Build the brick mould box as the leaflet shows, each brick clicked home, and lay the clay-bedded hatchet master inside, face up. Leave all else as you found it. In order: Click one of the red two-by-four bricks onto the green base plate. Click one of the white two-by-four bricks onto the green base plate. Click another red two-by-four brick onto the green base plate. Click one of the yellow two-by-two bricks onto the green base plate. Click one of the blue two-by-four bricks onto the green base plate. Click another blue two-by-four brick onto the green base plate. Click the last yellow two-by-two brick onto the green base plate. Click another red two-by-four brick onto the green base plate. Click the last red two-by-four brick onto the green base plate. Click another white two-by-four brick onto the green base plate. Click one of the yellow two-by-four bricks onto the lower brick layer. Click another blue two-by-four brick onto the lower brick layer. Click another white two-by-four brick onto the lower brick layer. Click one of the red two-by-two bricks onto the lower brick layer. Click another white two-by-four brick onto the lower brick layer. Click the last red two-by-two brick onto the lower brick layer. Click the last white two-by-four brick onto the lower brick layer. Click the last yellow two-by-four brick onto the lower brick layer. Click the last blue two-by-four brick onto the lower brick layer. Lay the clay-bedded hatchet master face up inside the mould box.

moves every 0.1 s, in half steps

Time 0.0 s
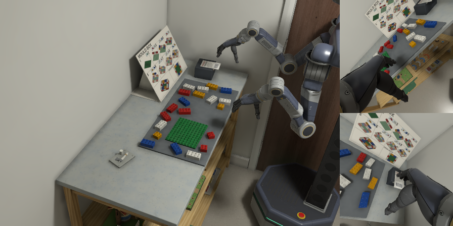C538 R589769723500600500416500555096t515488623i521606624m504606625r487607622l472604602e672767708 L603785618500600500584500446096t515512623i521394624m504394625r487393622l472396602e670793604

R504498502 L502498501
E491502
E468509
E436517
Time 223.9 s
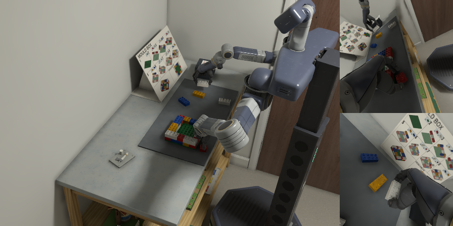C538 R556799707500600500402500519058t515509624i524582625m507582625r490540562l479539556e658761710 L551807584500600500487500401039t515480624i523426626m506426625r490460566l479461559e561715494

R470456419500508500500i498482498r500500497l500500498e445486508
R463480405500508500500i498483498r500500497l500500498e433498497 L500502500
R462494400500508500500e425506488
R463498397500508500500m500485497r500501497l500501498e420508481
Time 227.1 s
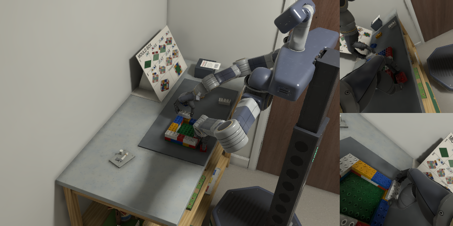C538 R528802637499600498409500541058t515510624i524582625m506582625r490543556l478542551e605762685 L550807584500600500487500401039t515480624i523426626m506426625r490460566l479461559e560715495

R501514497
R502512499
R502506499
R498502501
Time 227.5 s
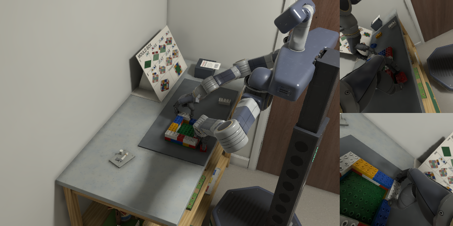C538 R527805636499600498409500541058t514509624i524582625m506582625r490543556l478542551e605763685 L550807584500600500487500401039t515480624i523426626m506426625r490460566l479461559e560715495

R497500502
R504500499
R512500497
R509502499
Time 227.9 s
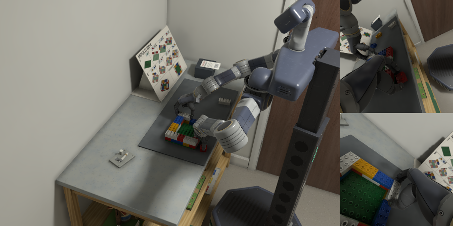C538 R528805636499600498409500541057t515509624i523582625m506582625r490543556l478542551e605763685 L550807584500600500487500401039t515480624i523426626m506426625r490460566l479461559e560715495

R501504502
R499504503
hold
L501500502
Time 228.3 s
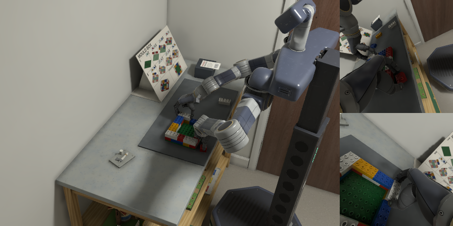C538 R528805636499600498409500541058t515509624i523581625m506582625r490543556l478542551e605763685 L551807584500600500487500401039t515480624i523426626m506426625r490460566l479461559e560715495

hold
Rt502525497i500487499m499489498
R501500502t501509500i500496500m500497500
R503496501t500499500i500501500m500501500
R503496501t500498500i499502500m500502500
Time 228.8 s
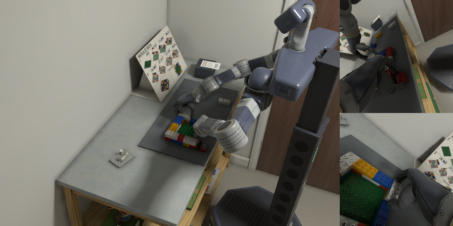C538 R528805636499600498409500541061t515507624i524583625m506583625r490543556l478542551e605763685 L550807584500600500487500401039t515480624i523426626m506426625r490460566l479461559e560715495

Rt500498500i500503500m500503500
R503496501t500497500i500504500m500504500
R503494501t500496500i500506500m500506500r500498504l500499502
R507482500502500499500t500498500r500499503l501498505
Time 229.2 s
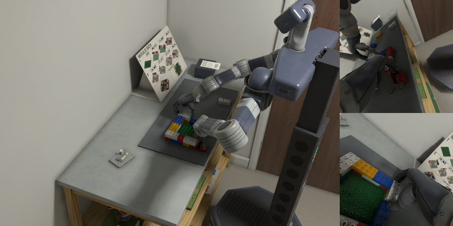C538 R528804636499600498409500541070t515503624i523588626m506588625r490542558l478541553e605763685 L550807584500600500487500401039t515480624i523426626m506426625r490460566l479461559e560715495

R511472498503500498500r500498506l500499504e487482502
R508478497t500501500r500500504
R504492499r500500504l500500502
Rr500500502
Rt500504500i500496500m500496500r500499503l501499503
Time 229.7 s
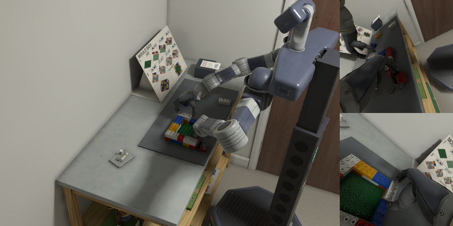C538 R529800636500600500409500541071t515503624i523590625m506590625r490541563l478540557e604760685 L550807584500600500487500401039t515480624i523426626m506426625r490460566l479461559e560715495

Rt500512500i500488500m500488500
Rt500512500m500488500
Rt500511500i500489500m500488500r500500501
Rt500510500i500495500m500495500
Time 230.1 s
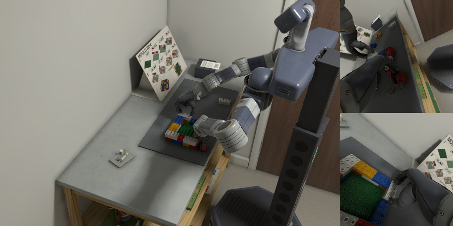C538 R529800636500600500409500541046t515516624i523577626m506577625r490540566l478539559e604760685 L550807584500600500487500401039t515480624i523426626m506426625r490460566l479461559e560715495

Rt500502500i500495500m500495500
Rt500503500i500496500m500496500
Ri500498500m500498500
Rt501510498i500495499m500496499r500500498l501500499
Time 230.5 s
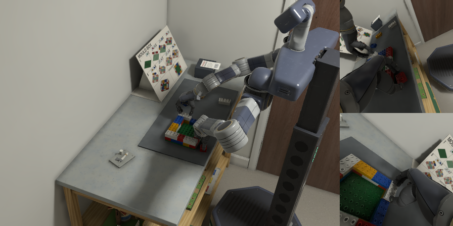C538 R529800636500600500409500541036t515521625i523572626m506571625r490540566l478539559e604760685 L550807584500600500487500401039t515480624i523426626m506426625r490460566l479461559e560715495

Rt500502500i500498500m500498500r501500500l501500500
R503500501i501500500m500501500r500500501l500500501
R503504501i500502500m500502500r500500501l500500501
R503510501i500501500m500501500
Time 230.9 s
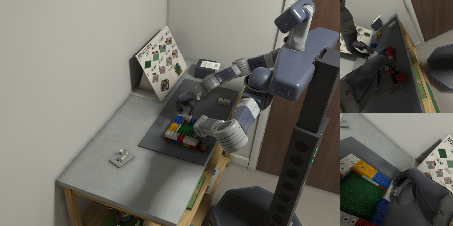C538 R529801636500600500409500541032t515523624i524570625m506571625r490540566l479539560e604761685 L550807584500600500487500401039t515480624i523426626m506426625r490460566l479461559e560715495

R503518501
R506526501
R506532501
R506536501i500501501
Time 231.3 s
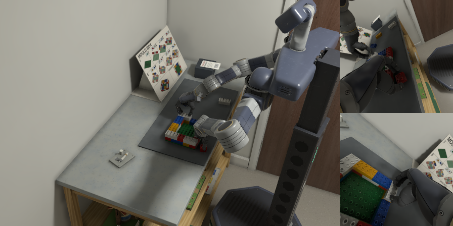C538 R528802636498600500409498541032t514522624i523569625m506569624r490540566l479539560e605762685 L551807584499600500487500401039t515480624i523426626m506426625r490460566l479461559e560715495

R506536501
Rt501501500i501503502m501503502
hold
Rt501502500i501504502m501504502
R507536500i501505502m500505502
R507540500t501503500i501506502m500506502
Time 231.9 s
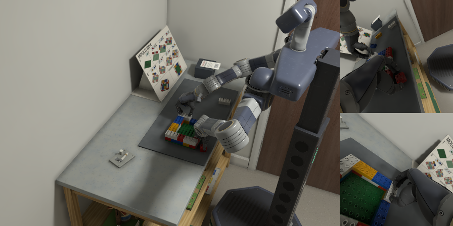C538 R528802636497600500409497541032t514521624i523568625m506568625r490540566l479539560e605762685 L551807584499600500487500401039t515480624i523426626m506426625r490460566l479461559e560715495

R507546500
R507548500t502503500i501507502m501507503
R507550500t502504500
R506552501501500490500i501508502m501508503
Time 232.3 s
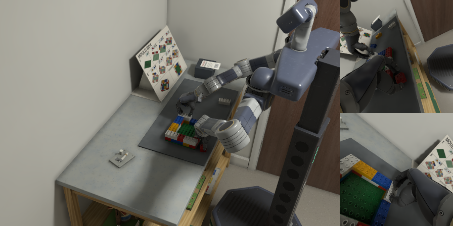C538 R528802636495600500409496541032t514522625i523569625m506568625r490540566l479539560e605762685 L551807584499600500487500401039t515480624i523426626m506426625r490460566l479461559e560715495

Rm501508502
Rt502504499i502509502m501509502
hold
Rt502504499i502509502m500509502
Rm500510503
R503554501i502510503
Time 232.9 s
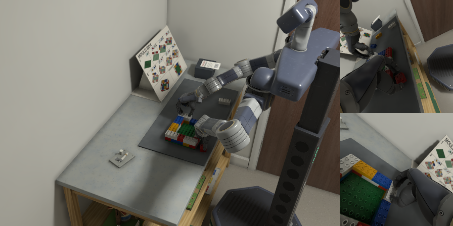C538 R528802636495600501409495541032t515522624i523569624m506569624r490540566l479539560e606763685 L551807584499600500487500401039t515480624i523426626m506426625r490460566l479461559e560715495

Rt502504500m500510503
R503556501i502511503m500511503
Rt502505500
hold
Ri503512502m501511503
Rm501512503
Rt503504500
R503556501501500490500i503512503
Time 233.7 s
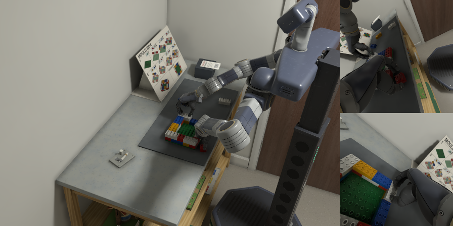C538 R529802636494600501409495541032t515523624i523570625m506570625r490540566l479539560e606763685 L552807584499600500487500401039t515480624i523426626m506426625r490460566l479461559e560715495

R506554501502500492500i503512503m501512504
R506552501501500494500i503513503
R503552501501500494500m500511503
R501552502501500494500
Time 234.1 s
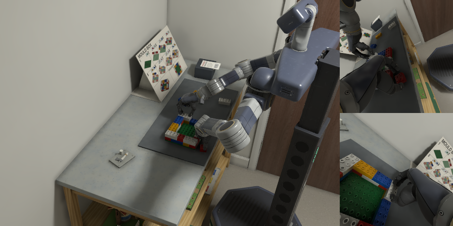C538 R529802636491600502409490541031t515525624i524571626m507572626r490540566l479539560e607764685 L552807584499600500487500401039t515480624i523426626m506426625r490460566l479461559e560715495

R501550502503500493500t502501500
Rt502499501i502510501
Rt502498501i502509500m500507502
Rt502497501i502508500
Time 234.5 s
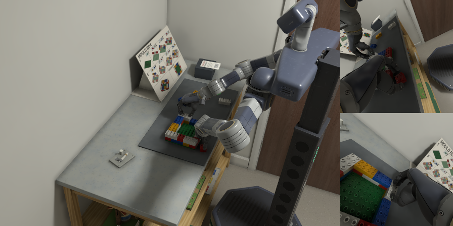C538 R530802635490599503409489540032t515527624i524574627m506574626r490540566l479539560e607764685 L551807584499600500487500401039t515480624i523426626m506426625r490460566l479461559e560715495

R498550504500502493500t502496501i502506500m500506502
Rt502496501i500497499m500505502
Rt501499501i498493499m500500501
R501544504500500493500t501505500i498490498m500496499r500500498l500500498e502504499 L495502503
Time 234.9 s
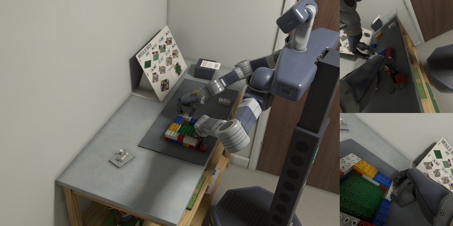C538 R530802635491600503409491541034t514526623i525578626m506572625r490540566l479539560e607764685 L551807584499600500487500401039t515480624i523426626m506426625r490460566l479461559e560715495

R501518504498500487500t501507500i498490499m500496499r500500497e493492500 L489506505
R502490503496500483500t501504500i498492499m500498499r500500498l501500498e486484500 L486510507501500497500
R508478504498494489500t501501500i498492499m500501500 L492510506
R518476509501486497500t500497500i499495499m500503501r500500501l500500501 L501506502
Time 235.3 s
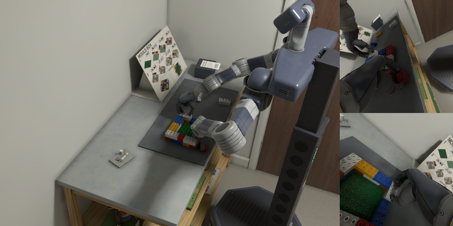C538 R529801636500600501408500539031t515526624i524575626m506569624r490540564l479539557e604761686 L548809585501600500487500401039t515480624i523426626m506426625r490460566l479461559e559718495

R532480519500478500500t500494501i500499500m500504501r500500502l500500502 L507512500
R538488528500472500500t500494501 L507520500t500496500i500505500m500504500
R541496533500468500500m500502500 L503518501t500489500m500511500
R541500533500464500500e562502550 L500512500t500495500i500506500m500507500
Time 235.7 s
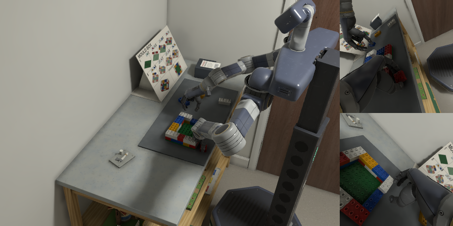C538 R537798641500600501402500520038t515521625i524574626m506573625r490540566l479539559e614762695 L549812585501600500487500401030t515476625i523430626m506431626r490460565l479461559e559720495

R542500534500464500500e564496549 Lt500499500i500506500m500502500
R542500534499466498500e564494546 Lt500498499i500501499m500502499
R544500533499466498500 Lt501486497i500505499m500507498r500500499l500499499
R544500533500464500500 L499504498t502475493i499510497m500512496r500500497l501499498
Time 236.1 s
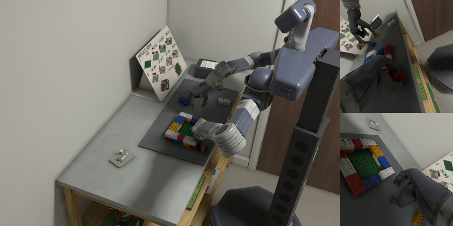C538 R546798649500600500400500492038t515520625i524574626m506574625r490540566l479539559e628761705 L549812585500600501487501401028t515475624i524432625m506433625r490460565l478461559e559720495

R542500534500464500500 L499488498t503468489i498514496m499515494l501499497
R542500534500464500500 L499464498t503469489r500500497
R544500533500464500500 L501434502t502473491i498513496m499514495r500500497l500500498e509454499
R544500533500466500500 L501418509500504500500t501480494i499510497m500511496r500500497l500500498e506444501
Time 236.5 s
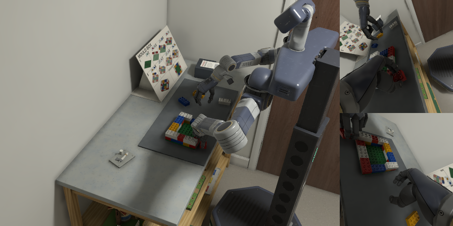C538 R555798656500600500406500465038t515520625i524574626m506574625r490540566l479539559e643757712 L549804585500600500487500401026t515474624i523433625m506433625r490460561l479460556e560714495

R543500536500466500500 L496432541500510500500r500500497l500500498e465460523
R542500534500464500500 L487456574500514500500t502478493r500499497l500499498e420484553
R540502536499464498500 L478478594500514500500t502480494i499509497m499510496l500499498
R540502536501464497500 L475494600500514500500t501482495i499508498m499509497r500499498l500499498
